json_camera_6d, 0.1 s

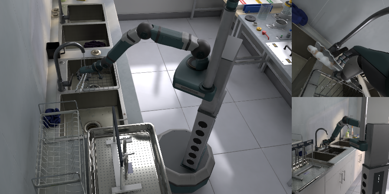R -433 -124 1917, -35 57 74, -93 -28 -23, 26, tips 15 25 125, 24 68 125, 6 65 126. Base. Camera 1376, 7 -70 -71
{"arm": {"position": [-0.433, -0.124, 1.917], "rotation": [-0.075, 0.769, -0.635, -0.932, -0.280, -0.229], "gripper": 0.026, "thumb": [0.015, 0.025, 0.125], "index": [0.024, 0.068, 0.125], "middle": [0.006, 0.065, 0.126]}, "base": [0.000, 0.000, 0.000]}

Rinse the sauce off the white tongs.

{"arm": {"position": [-0.430, -0.126, 1.918], "rotation": [-0.066, 0.777, -0.626, -0.935, -0.268, -0.234], "gripper": 0.011, "thumb": [0.015, 0.028, 0.125], "index": [0.024, 0.068, 0.125], "middle": [0.006, 0.062, 0.125]}, "base": [0.000, 0.000, 0.000]}
